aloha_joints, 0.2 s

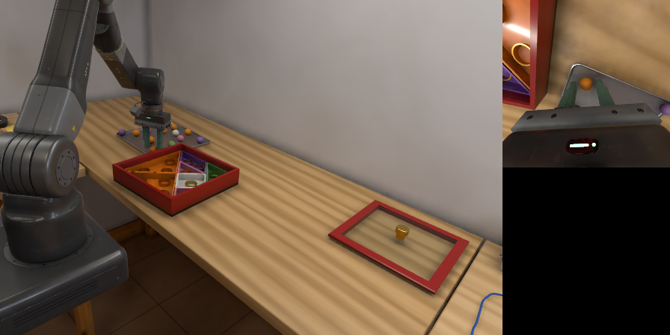R joints -41 49 82 0 50 14, 503 301 32, 0 0 -100, -45 89 0, 37. Torso joints 485. Base. Camera -121 -704 538, 67 59 -44, 69 -72 9
[-0.718, 0.847, 1.428, 0.002, 0.870, 0.248, 0.34, 0.485, 0.000, 0.000, 0.000]

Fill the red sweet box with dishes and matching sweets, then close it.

[-0.718, 0.856, 1.432, 0.002, 0.854, 0.249, 0.34, 0.485, 0.000, 0.000, 0.000]
